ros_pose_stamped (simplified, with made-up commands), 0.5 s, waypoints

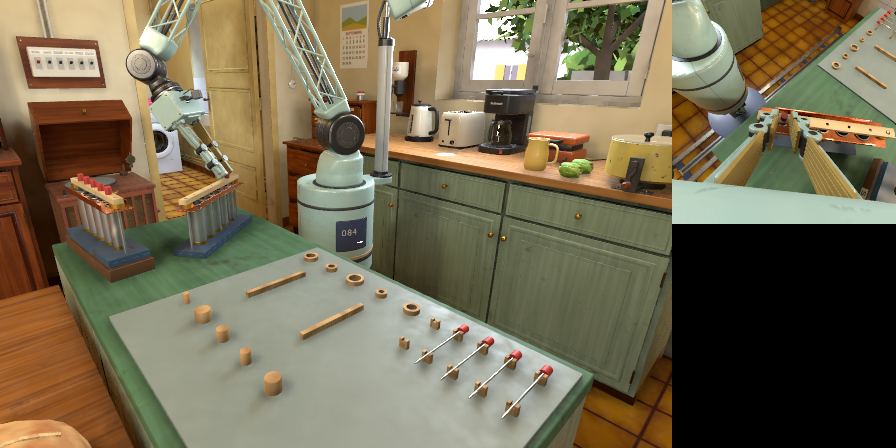R 133 -435 177, 35 46 -81, 79 -61 0, 23. Base. Camera 1318 -637 426, -85 41 -34, 44 90 0
pose: {position: {x: 0.1332, y: -0.4353, z: 0.1770}, orientation: {x: -0.855, y: -0.420, z: -0.273, w: 0.135}}
gripper: {position: 0.0227}
base: {forward: 0.0000, left: 0.0000, turn_left: 0.000}

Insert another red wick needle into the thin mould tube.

pose: {position: {x: 0.1404, y: -0.4325, z: 0.2110}, orientation: {x: -0.854, y: -0.426, z: -0.262, w: 0.142}}
gripper: {position: 0.0277}
base: {forward: 0.0000, left: 0.0001, turn_left: 0.000}
